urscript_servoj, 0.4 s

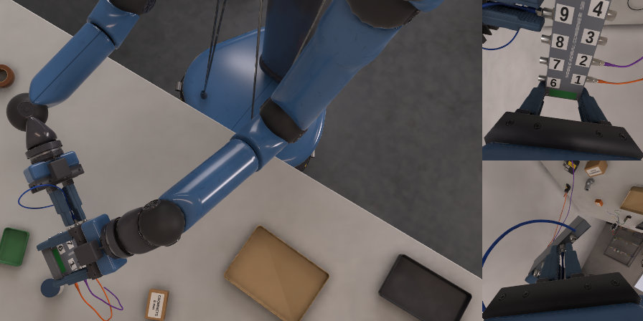R joints -2 16 83 73 -63 -108, 643 -11 313, 47 86 -19, -77 30 -56, 14. L joints -8 20 100 29 -54 -15, 707 41 403, 80 -51 -33, 47 86 -19, 60. Torso joints 816. Base. Camera 461 270 1326, -11 -9 -99, -62 78 0
servoj([-0.0278, 0.2862, 1.4428, 1.2657, -1.0945, -1.8931]) # right
rq_move(217) # right
servoj([-0.1363, 0.3496, 1.7395, 0.5087, -0.9504, -0.2620]) # left
rq_move(93) # left
set_torso([0.816])
set_base([0.000, 0.000, 0.0000])

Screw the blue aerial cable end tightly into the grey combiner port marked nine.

servoj([-0.0285, 0.2851, 1.4434, 1.2678, -1.0915, -2.2934]) # right
rq_move(255) # right
servoj([-0.1361, 0.3489, 1.7430, 0.5082, -0.9531, -0.2596]) # left
rq_move(120) # left
set_base([0.000, 0.000, -0.0001])
